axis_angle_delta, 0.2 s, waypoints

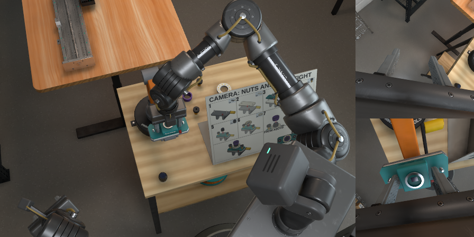R 493 -145 236, 0 0 -100, -59 -81 1, 65. L 547 292 357, 64 -7 -77, -10 -99 0, 60. Base. Camera 125 286 1308, 29 -39 -87, -79 -61 0

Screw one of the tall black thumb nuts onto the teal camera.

right position: 0.0 0.0 1.1; rotation: 0.09 -1.00 -0.03 0.1
left position: 0.0 0.0 0.0
base: 0.0 0.0 0.0
